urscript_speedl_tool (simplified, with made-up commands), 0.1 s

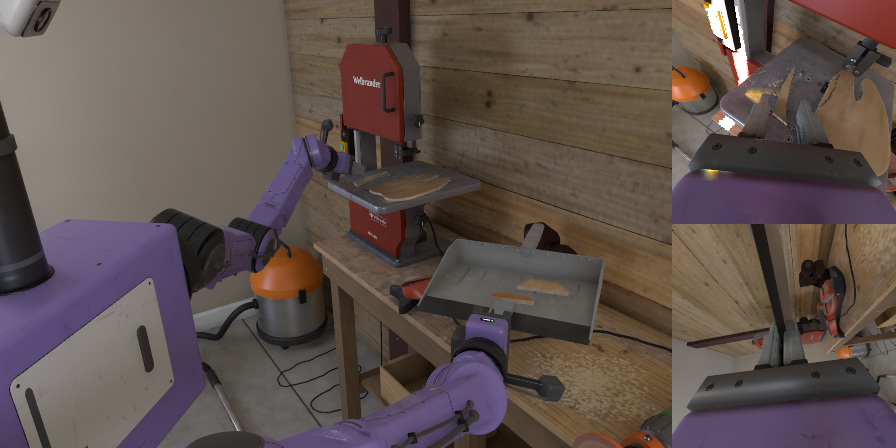R 215 442 720, 46 2 89, -2 100 -1, 8. L 16 415 1444, 51 45 74, 82 0 -57, 39. Camera 714, -3 37 93, 100 7 0

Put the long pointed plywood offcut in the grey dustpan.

right: speedl(in_tool([0.000, 0.000, 0.000, 0.00, 0.00, 0.00]), a=5)
right: rq_move(252)
left: speedl(in_tool([-0.025, -0.005, 0.097, 0.00, 0.00, 0.00]), a=5)
left: rq_move(150)
